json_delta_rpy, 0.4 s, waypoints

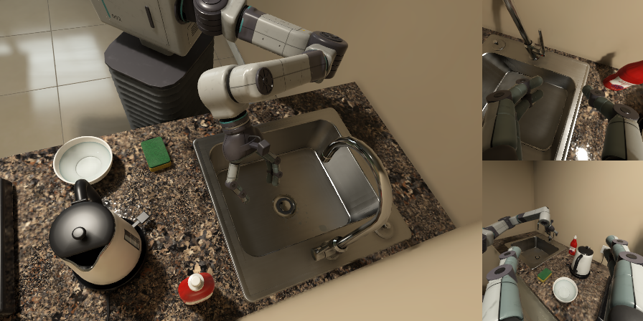R 470 -63 464, 14 99 -7, 98 -12 18, 126, tips 0 -75 146, 12 74 147, -12 74 147. L 488 595 215, 32 59 -74, 88 -47 0, 60, tips 0 39 146, 12 -38 147, -12 -38 147. Camera 778 608 815, -48 -11 -87, -42 90 11

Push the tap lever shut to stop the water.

{"done": true}
